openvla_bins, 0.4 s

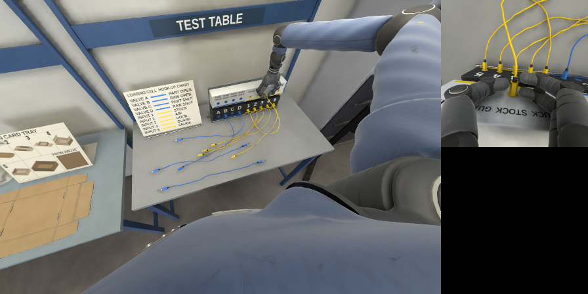R 316 -352 1016, 3 52 86, -94 30 -15, 17, tips 0 -21 159, 15 18 160, -15 19 160. Base. Head -17 57. Camera 841, 0 -53 -85

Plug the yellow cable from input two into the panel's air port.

128 124 119 128 129 127 45 128 129 127 128 128 128 128 128 128 128 128 128 128 128
